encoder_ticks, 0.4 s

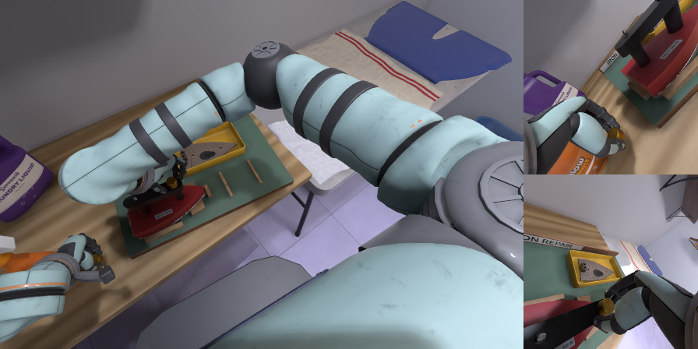R joints 84 15 -86 93 120 -145 -149, 410 -2 137, 0 0 -100, 52 -86 0, 31, tips 13 17 105, 18 61 105, 3 61 105. L joints 37 63 -71 131 37 -87 111, 360 202 55, 0 0 -100, -100 2 0, 15, tips 11 -22 105, 18 -48 105, 3 -51 105. Torso joints 307. Base. Camera 87 -33 620, 43 -27 -86, -49 -87 3
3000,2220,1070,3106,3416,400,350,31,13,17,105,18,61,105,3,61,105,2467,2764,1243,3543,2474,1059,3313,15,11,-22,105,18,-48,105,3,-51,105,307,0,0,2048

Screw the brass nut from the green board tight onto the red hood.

2999,2222,1070,3109,3415,401,352,31,13,17,105,18,61,105,3,61,105,2467,2764,1243,3543,2474,1059,3313,1,12,-39,100,18,-38,102,4,-46,103,307,0,0,2048
